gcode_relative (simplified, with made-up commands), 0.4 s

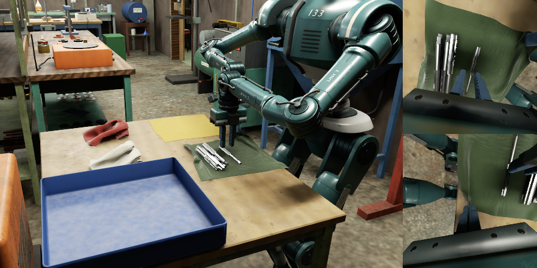R 259 -126 47, -1 17 -99, 94 34 5, 2. L 349 -27 44, 0 0 -100, -100 -1 0, 22. Base. Camera 873 958 518, -37 -85 -37, -92 40 2

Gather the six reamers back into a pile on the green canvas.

T1 G91 G1 X0.0 Y0.0 Z0.0 A0.0 B0.0 C0.0 S0.0
T2 G91 G1 X-5.3 Y-0.2 Z-15.9
